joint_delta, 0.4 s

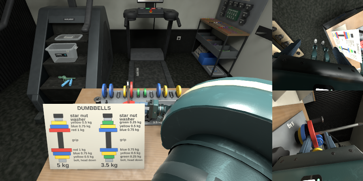R joints 26 61 -86 46 -132 -75 -61, 442 -476 94, 85 53 1, 0 -1 100, 43. L joints 126 23 -115 62 123 -97 34, 548 180 496, 0 0 -100, 0 -100 0, 110. Torso joints 497. Base. Head -49 39. Camera 87 -65 656, 51 -59 -63, -75 -66 0

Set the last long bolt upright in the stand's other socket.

R438615499634567577495499 L499500500499500500499500 B500500500
